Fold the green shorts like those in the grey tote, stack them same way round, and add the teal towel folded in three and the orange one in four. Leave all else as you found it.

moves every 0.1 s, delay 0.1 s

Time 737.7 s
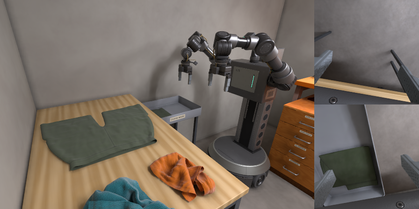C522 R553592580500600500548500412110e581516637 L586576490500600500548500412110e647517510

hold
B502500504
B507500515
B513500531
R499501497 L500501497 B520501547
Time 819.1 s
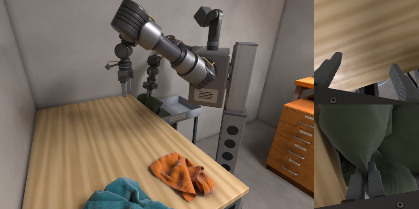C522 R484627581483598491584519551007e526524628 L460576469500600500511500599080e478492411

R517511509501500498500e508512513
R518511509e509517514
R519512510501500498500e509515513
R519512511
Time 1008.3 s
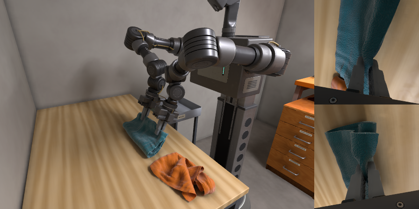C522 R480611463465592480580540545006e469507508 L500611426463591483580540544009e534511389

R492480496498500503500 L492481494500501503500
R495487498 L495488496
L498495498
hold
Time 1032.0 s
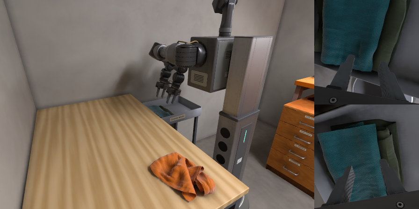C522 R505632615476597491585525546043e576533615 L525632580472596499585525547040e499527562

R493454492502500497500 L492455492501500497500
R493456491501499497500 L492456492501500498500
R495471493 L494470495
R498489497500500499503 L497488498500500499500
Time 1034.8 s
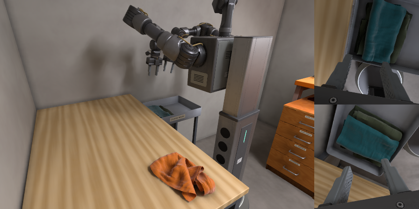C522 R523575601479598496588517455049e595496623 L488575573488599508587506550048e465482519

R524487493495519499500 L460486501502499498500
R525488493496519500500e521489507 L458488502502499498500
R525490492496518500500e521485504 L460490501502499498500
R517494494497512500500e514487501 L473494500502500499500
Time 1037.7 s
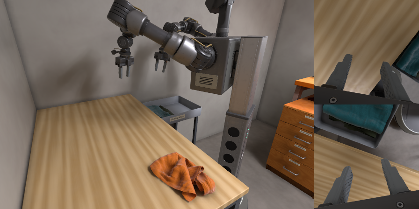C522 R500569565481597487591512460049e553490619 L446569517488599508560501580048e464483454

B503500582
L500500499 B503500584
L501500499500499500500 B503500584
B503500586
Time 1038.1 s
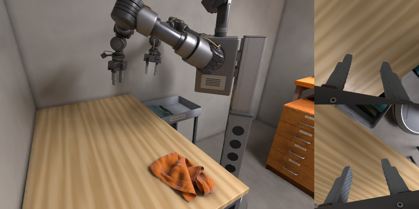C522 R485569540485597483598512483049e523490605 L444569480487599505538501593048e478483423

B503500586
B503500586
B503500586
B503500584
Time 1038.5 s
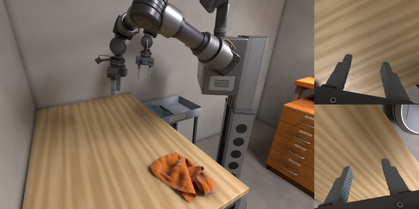C522 R477569511490597480599512508049e498490584 L453569443486599501513501599048e499483396

B503500583
B503500579
B503500577
B502500572
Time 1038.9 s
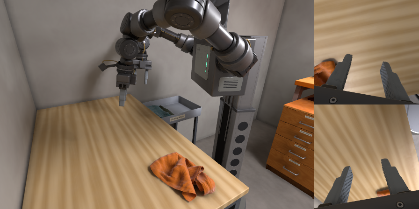C522 R476569483495597478594512532049e479490558 L469569411486599498489501599048e525483376

B502500567
B502500562
L500499501 B502500557
B502500552
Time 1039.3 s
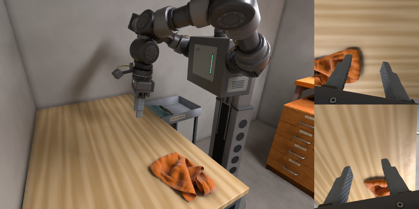C522 R481569461499597478587512549049e469490535 L487569389487599495471501596048e549483365

B502500545
L499500501 B502500538
B501500531
R499500502 L499500502500501500500 B501500525
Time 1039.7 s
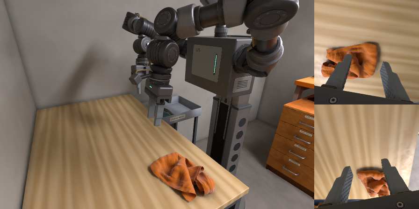C522 R485569447502597478580512559049e465490520 L499569377487599494460501591048e564483361

B501500517
L499499501 B501500510
hold
hold
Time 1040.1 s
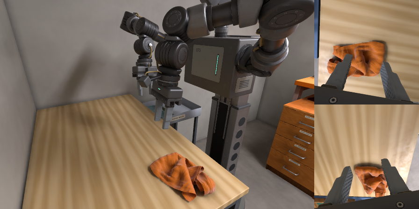C522 R487569444503597478578512561049e464490516 L503569373487599493457501590048e568483360

R500499501 L500500501
hold
hold
R500500500
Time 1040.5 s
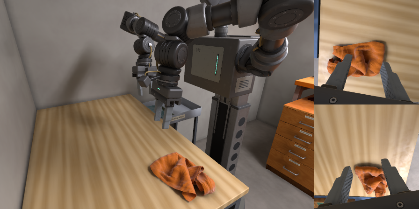C522 R487569444503597478578512561049e464490516 L503569374487599493457501590048e568483360

hold
hold
L506508496502493498503
L513516491505487497500
L516521488506483496500
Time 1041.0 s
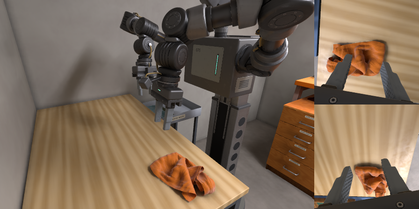C522 R486569444503597478578512561049e464490516 L504571373489599494452500588048e568484359

L516521487506483496500
L516520488506483496500
L516520489506483496500
L516520490506483495500
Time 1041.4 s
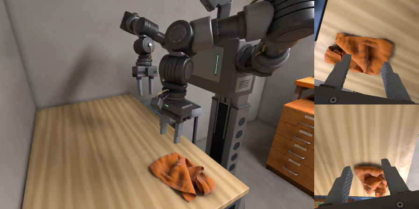C522 R486569444503597478578512561049e464490516 L511579368495600501433496574051e571491354

L515520489505483495503
L515520489505483496500
L515520489506483496500
L516520489506483496500
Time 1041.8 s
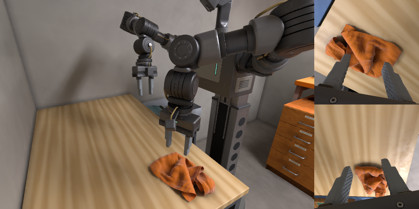C522 R486569444503597478578512561049e464490516 L518588363501600510415496553054e575499349

L516519489506483496500
L515519490506483496500e509513493
L515520489506483496500
L514520489506483496500
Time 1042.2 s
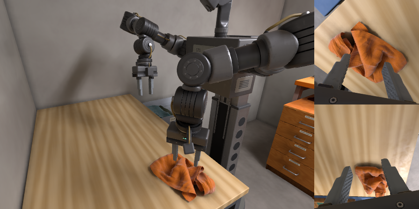C522 R486569444503597478578512561049e464490516 L524596359503598519405497531054e579505345

L514518490505484496500
L509512494503490497500
hold
L500500500500499500500
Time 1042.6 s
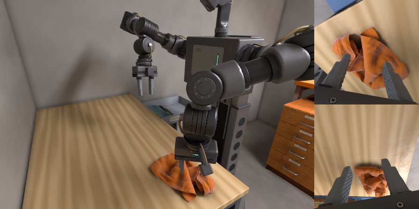C522 R487569444503597478578512561049e464490516 L528602356504597524401500516054e582510343

hold
hold
hold
hold
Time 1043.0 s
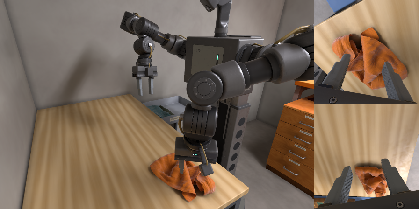C522 R486569444503597478578512561049e464490516 L528601356504597524401500516054e582510343

hold
L499500500
hold
hold
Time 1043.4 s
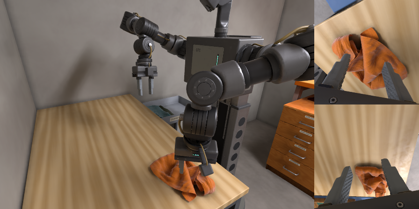C522 R486569444503597478578512561049e464490516 L527601356504597524401500516054e582510343

hold
L500500496499508501500
L500500493498515502500
L499501491497519503500
L500502491497519503497
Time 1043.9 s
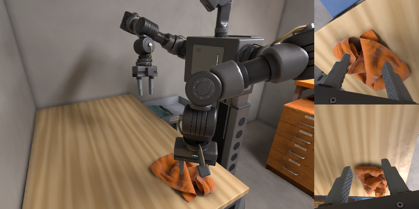C522 R486569444503597478578512561049e464490516 L527601354505597522404499529054e580509344

L499502492498519503500
L499503493498519502500e495503501
L499504493497519503500e497504500
L500505493497519503500
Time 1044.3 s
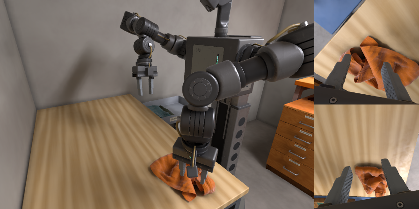C522 R487569444503597478578512561049e464490516 L527603350507598517415496553051e579509345

L499504494497519503500
L499505494497519503497
L499505495497519503500e499502500
L500506495498519503496e501508498
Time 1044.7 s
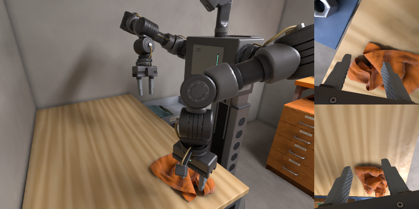C522 R486569444503597478578512561049e464490516 L526605348506599511432496574051e578509345

L500506495498519503500
L500507495497519503500
L499507497497519503500e500505499
L499508498497519502500e501509498
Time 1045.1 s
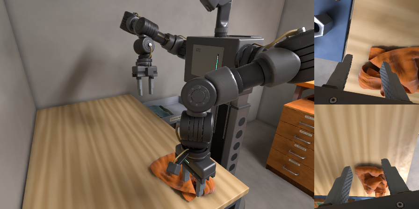C522 R487569444503597478578512561049e464490516 L526607346505600506455496589047e578512344

L499508498497519503500
L500509498497519503497
L499508498498519503500
L499509499498518502496
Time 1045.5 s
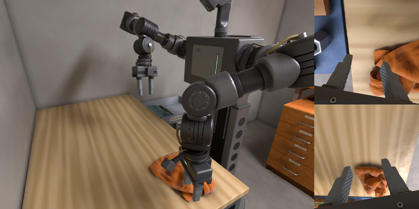C522 R486569444503597478578512561049e464490516 L526611345502600502480499598047e579514344

L500511499498515502500e502509498
L500515500499512501500e503514497
L501519501500510500500e500515498
L500521501500510500500
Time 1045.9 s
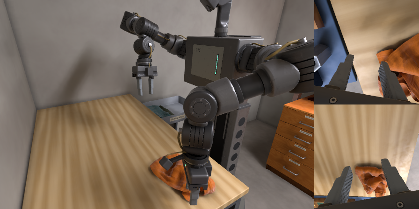C522 R486569444503597478578512561049e464490516 L526616345500600500500500600043e579519343

L500518502500510500500
L500515503500509500500
L500510505500506500500
L501507507
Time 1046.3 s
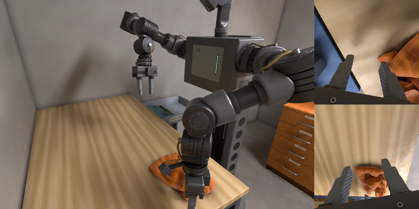C522 R486569444503597478578512561049e464490516 L526622345500600500512500599043e578521343

L502504509
L501502511
L501501511
L501501510
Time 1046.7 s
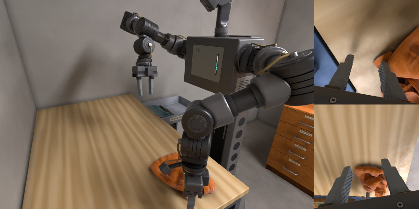C522 R486569444503597478578512561049e464490516 L526625349500600500514500599043e577523343

L501501509
L501500508
L501500508
L501500507
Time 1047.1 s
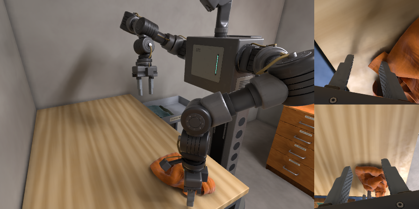C522 R486569444503597478578512561049e464490516 L527625352501600500514500599043e577523343

L501500505
hold
hold
hold
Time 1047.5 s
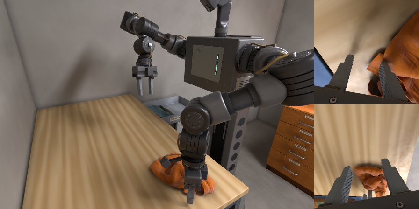C522 R486569444503597478578512561049e464490516 L527625354501600500514500599043e577523343

L502501501500495500497
L504501502500490501500
L505502503500487501500
L505502503500486500500
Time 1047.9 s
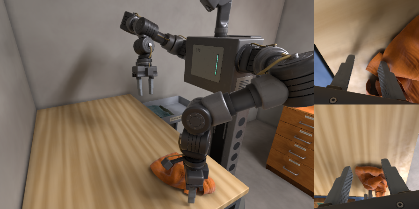C522 R486569444503597478578512561049e464490516 L528625355500600500503500600040e579524343

L505502503500486500500
L505502503500487500500
L504502502500487500500
L504502502500488500500
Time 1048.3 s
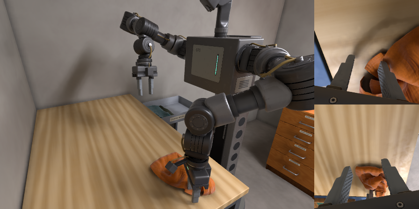C522 R486569444503597478578512561049e464490516 L530626356500600500487500599040e580525342

L503501502500492500500
hold
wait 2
L500501500
L500502500
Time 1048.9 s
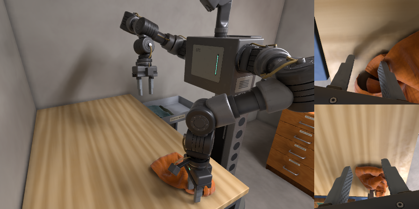C522 R486569444503597478578512561049e464490516 L531627356500600500478500597040e581526342

L500503500
L500503500
L500502500
L500502500
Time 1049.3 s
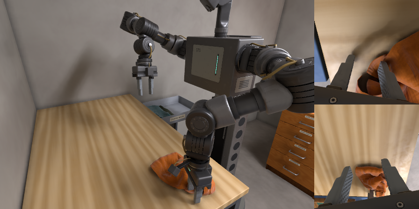C522 R486569444503597478578512561049e464490516 L531628356500600500478500598040e581526342

L500503500
hold
hold
hold
L500502501500499500494
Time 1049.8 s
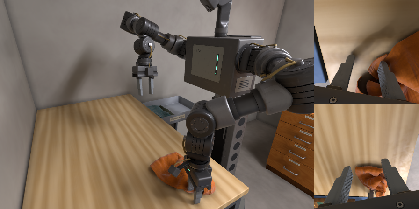C522 R487569444503597478578512561049e464490516 L531628356500600500478500598040e581527342

L500503502
L500503503500500500488
L500502503
L500502503500500500495
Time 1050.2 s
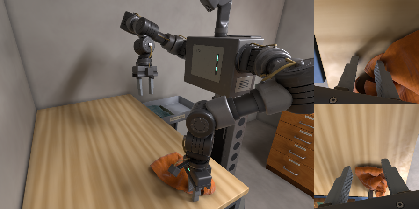C522 R487569444503597478578512561049e464490516 L530628357499600500477499597028e581527342

L500503503
L500503503499500499494
L500503504
L500503503500500499494
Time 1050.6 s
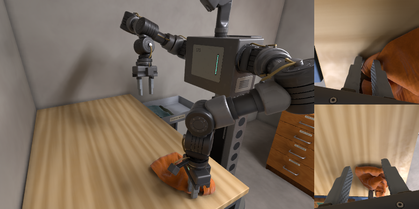C522 R487569444503597478578512561049e464490516 L530628358499600500477500597017e580527342

L500503503
L500503503500500500497
L500503504
L500503503499500500495
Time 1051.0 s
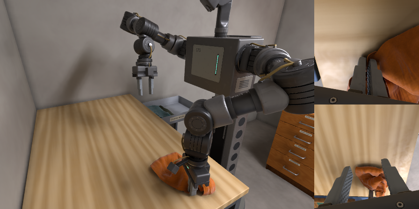C522 R487569444503597478578512561049e464490516 L530628360499600500477499597005e580527342

L499503504
L500503503500500499500
hold
L500503501
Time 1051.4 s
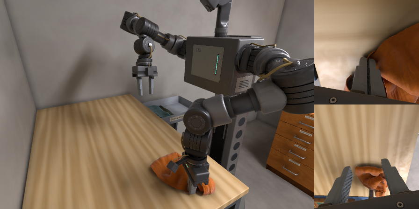C522 R487569444503597478578512561049e464490516 L530628361499600500477500597002e579527342

hold
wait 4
R499500505499500499500 L500495501
R497500509498501499500 L500487502
R496500513498501499500 L499480502
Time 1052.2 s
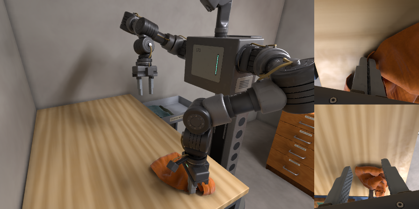C522 R486569446503597476579512561049e463491519 L530626361500600500477500597002e579526342

R496500514498501498500 L499478502500501500500
R497500514498501498500 L499478503
R497500512498501498500 L499478502
R497500512 L498478503
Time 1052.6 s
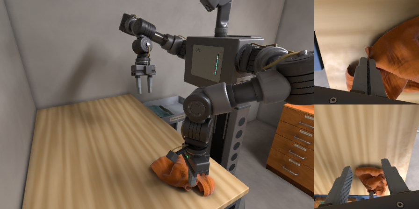C522 R485569451505596474580512559049e461492524 L529618362499600500478500598002e580522342

R496500512498501498500 L498477503500500499500
R496500513 L497477504
R496500513498501498500 L497477504
R496500513498501499500 L497476505500501501500
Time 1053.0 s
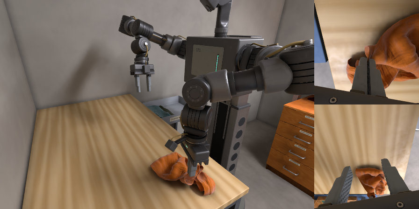C522 R483569456507596471581512558049e458494533 L528608363500600500478500597002e580516343

R497500512498501498500 L497476505500500503500e506483501
R497500513498500498500 L496475506500500504500
R497500513498500498500 L495475507500500503500e505480502
R497500514498501499500 L494473509500500503500e503477504
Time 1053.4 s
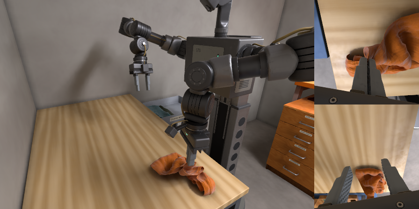C522 R482569461509594468581512557049e456496541 L527598365496600500478499598002e582509343

R496500513498501499500 L493473509500500503500e502478505
R497500513498501498500 L493473510500500503500e504482503
R497500513498501498500 L493473510501500503500e503486503
R497500513498501498500 L493473511500500504500e502485504
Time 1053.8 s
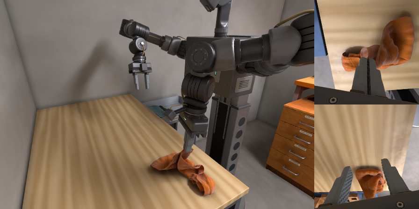C522 R481569466510593466582512556049e456498547 L524589369492600500478498598002e583503345

R496500513498501499500 L492473511500500504500
R496500512498500499500 L492472512500500504500
R496500511498500498500 L492472512501500503500e501480508
R496500511498501498500 L492472512500501503500e501475510
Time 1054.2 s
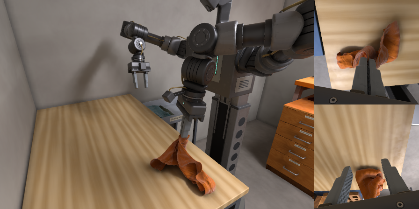C522 R479569471512592463583512555049e455500556 L521576374486599501478496597002e584495347

R495500510498501498500 L492473511500500503500e502477509
R495500510498501499500 L492473512500500504500e502483507
R495500510498501499500 L492473512501500505500e505486505
R495500509498500499500 L491473512501501506500
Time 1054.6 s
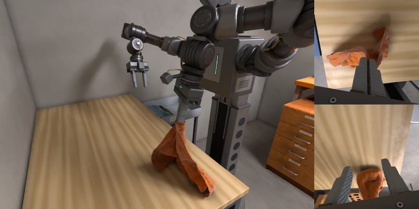C522 R477569475513591460584511553049e456503563 L518565379480598501478495598002e585487351

R495499509 L491473513501500506500
R495500510499500499500 L490473513501500506500
R495500510499501499500 L489473514501500506500
R495500510498501498500 L489472514501500506500
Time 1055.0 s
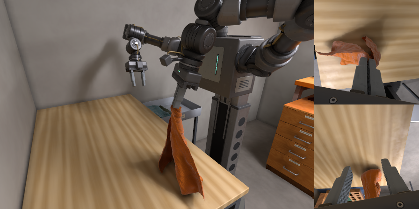C522 R475569479514590458584511553049e456505569 L514555384472596502479492597002e586482353

R495500509 L489472515501500505500
R495500509498500499500 L489472514501500505500
R495500509499500499500 L489473514501501506500e502486509
R495500508499500499500 L489473515501501506500
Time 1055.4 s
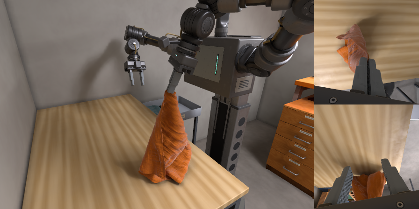C522 R473569482515588456585511552049e457506574 L510545389466594503480490597002e586479355

R496500508499501499500e504500512 L490474515501500506500
R496500507498501499500 L489474515501500506500
R496500507498500499500 L489475514501500506500
R497500506498500498500 L489474514501500506500
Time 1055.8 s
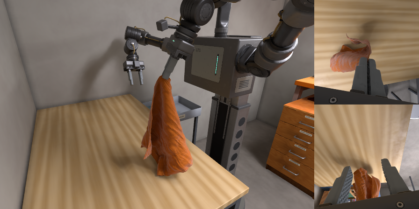C522 R471569486517587454585511551049e459508580 L505533396458591504481487597002e586472359

R497500505 L489476514501500506500
R498499504499501499500 L489477514501500505500
R498499504499501499500 L490478513501500505500
R498500504 L490477513501500506500
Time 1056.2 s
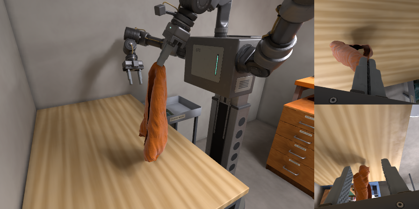C522 R470569488518586452586510550049e460509583 L501524401451587505482484597002e585469363

R498500504498500499500 L490478514501501506500
R498500504498500499500 L489478514501501505500
R498500504 L489479513501500505500
R498500503499500499500 L489479514501500506500e498489511
